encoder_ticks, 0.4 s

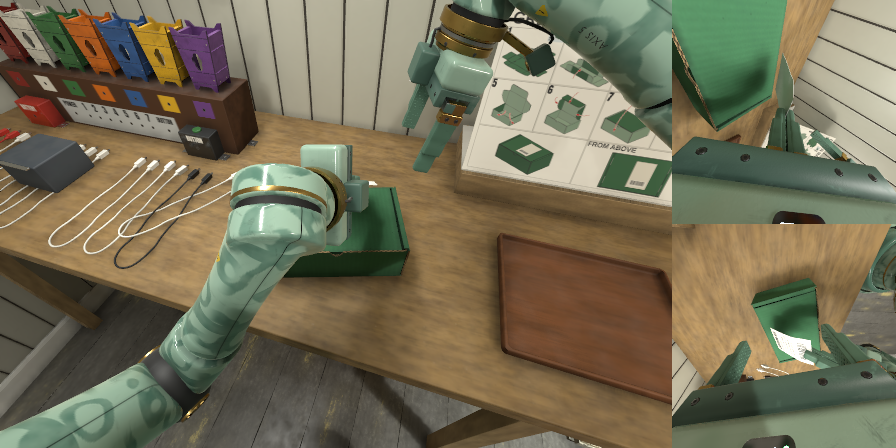R joints 98 29 -65 88 142 -130 19, 527 -116 233, 0 21 -98, -100 2 0, 99. L joints 40 -3 -43 128 38 -122 -12, 489 -23 183, 79 -33 -52, 55 0 83, 0. Torso joints 295. Base. Head 0 49. Camera 161 0 468, 66 0 -75, 0 -100 0
3160,2374,1307,3045,3658,565,2261,99,2505,2012,1560,3501,2483,663,1913,0,295,0,0,2048,2047,2603

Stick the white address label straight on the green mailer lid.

3153,2350,1285,3029,3633,558,2259,59,2487,2076,1522,3516,2428,757,1902,0,295,0,0,2048,2047,2603
